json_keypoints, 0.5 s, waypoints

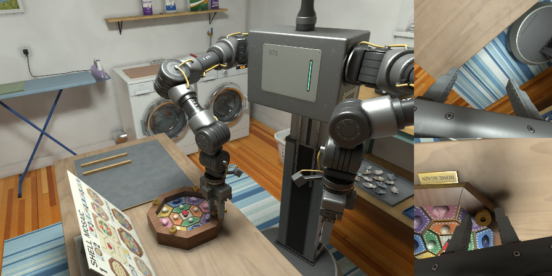R 459 -41 72, 0 -1 -100, 11 99 -1, 38. L 430 318 214, 1 -3 -100, -93 -36 0, 80. Base. Camera 1020 529 763, -61 -65 -46, -71 70 -5
{"right": {"points": [458.7, -39.9, 192.0, 456.1, -69.4, 72.2, 462.5, -11.7, 71.9]}, "left": {"points": [428.7, 321.5, 333.8, 383.2, 300.2, 213.8, 477.1, 335.9, 213.9]}, "base": [0.0, 0.0, 0.000]}

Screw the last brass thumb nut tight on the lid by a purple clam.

{"right": {"points": [457.8, -39.8, 192.1, 483.2, -55.6, 72.4, 434.4, -24.3, 71.9]}, "left": {"points": [428.0, 321.1, 333.1, 382.6, 299.4, 213.1, 476.4, 335.1, 213.2]}}
